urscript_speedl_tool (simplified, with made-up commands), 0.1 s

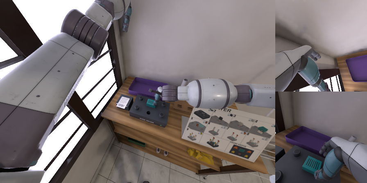R 146 572 462, -21 97 6, 35 1 94, 68, tips 21 14 153, 33 102 154, 9 102 154. L -90 163 788, -21 94 -27, 9 -26 -96, 119, tips 21 14 152, 30 -130 154, 6 -130 154. Base. Camera 712, 0 72 69, 100 0 0

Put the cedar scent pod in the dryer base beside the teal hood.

right: speedl(in_tool([-0.088, 0.015, -0.041, 0.10, -0.07, -0.65]), a=5)
right: rq_move(109)
right: set_thumb([0.000, 0.000, 0.000])
right: set_index([0.000, 0.000, 0.000])
right: set_middle([0.000, 0.000, 0.000])
left: speedl(in_tool([0.000, 0.000, 0.000, 0.00, 0.00, 0.00]), a=5)
left: rq_move(0)
left: set_thumb([0.000, 0.000, 0.000])
left: set_index([0.000, 0.000, 0.000])
left: set_middle([0.000, 0.000, 0.000])
set_base([0.000, 0.000, 0.00])
